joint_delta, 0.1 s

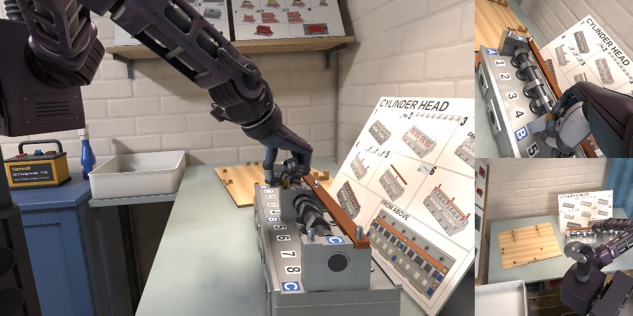R joints 57 124 -95 113 82 -18 17, 237 -534 132, 0 0 -100, 94 -34 0, 6, tips 15 26 89, 15 52 91, 5 38 58, -8 35 52, -18 33 48. Torso joints 694. Base. Camera -203 -811 294, 74 64 -21, 65 -76 -5

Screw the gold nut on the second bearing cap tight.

R500499499499500501500503t496499500i505502500m500500499l500500500
